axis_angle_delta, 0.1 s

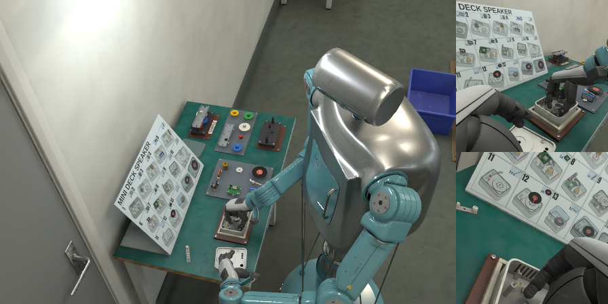R 365 -139 837, 11 10 -99, 70 -71 0, 13, tips 15 26 124, 16 65 125, 7 44 65. L 390 78 927, -64 -38 -67, -51 86 0, 96, tips 15 12 123, 21 -106 124, 4 -106 125. Base. Camera 556 856 2367, -12 -65 -75, -97 25 -6

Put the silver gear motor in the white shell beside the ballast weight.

right position: 0.0 0.0 1.0; gripper: 1.3; thumb: 0.0 0.0 0.0; index: 0.0 0.0 0.0; middle: 0.0 0.0 0.0
left position: 0.0 0.0 0.0
base: 0.0 0.0 0.0
